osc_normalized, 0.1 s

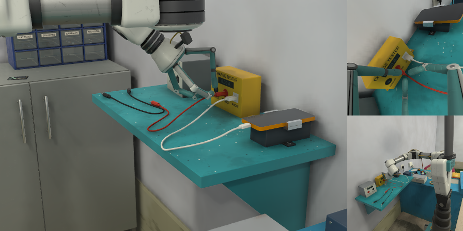R 650 59 42, 72 -19 -66, -69 -19 -70, 18, tips 0 -15 168, 14 8 168, -13 8 168. Camera 190 -1012 375, 29 91 -31, 95 -31 -1

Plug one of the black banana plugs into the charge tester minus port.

[-0.046, 0.050, 0.034, 0.009, 0.019, 0.076, 0.79, 0.000, 0.000, 0.000, 0.000, 0.000, 0.000, 0.000, 0.000, 0.000]
